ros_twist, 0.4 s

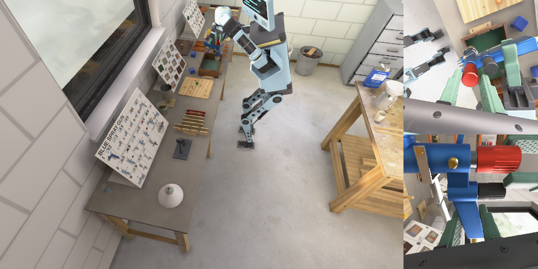R 491 -47 1097, 8 99 6, -25 -3 97, 28. L 414 -59 1143, 0 2 -100, 81 -58 -1, 31. Base. Camera 255 1608 2079, 10 -60 -79, -98 -18 1

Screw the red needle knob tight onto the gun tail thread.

right_twist: {linear: {x: 0.000, y: 0.000, z: 0.000}, angular: {x: 0.00, y: 0.00, z: 0.00}}
right_gripper: {position: 0.000}
left_twist: {linear: {x: 0.000, y: 0.000, z: 0.000}, angular: {x: 0.00, y: 0.00, z: 0.00}}
left_gripper: {position: 0.003}
cmd_vel: {linear: {x: 0.000, y: 0.000}, angular: {z: 0.000}}
